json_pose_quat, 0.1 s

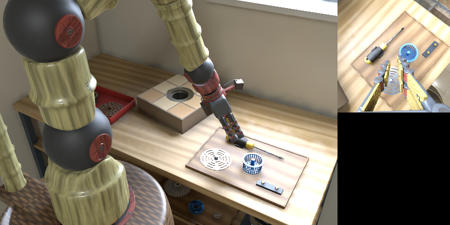R 561 -85 127, 33 -29 -90, -68 -74 -1, 18. Base. Camera -290 -450 849, 66 48 -57, 57 -82 -3
{"arm": {"position": [0.561, -0.085, 0.127], "rotation": [0.077, 0.907, -0.356, 0.213], "gripper": 0.018}, "base": [0.000, 0.000, 0.000]}

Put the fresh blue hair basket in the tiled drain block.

{"arm": {"position": [0.561, -0.138, 0.122], "rotation": [0.091, 0.895, -0.377, 0.220]}}
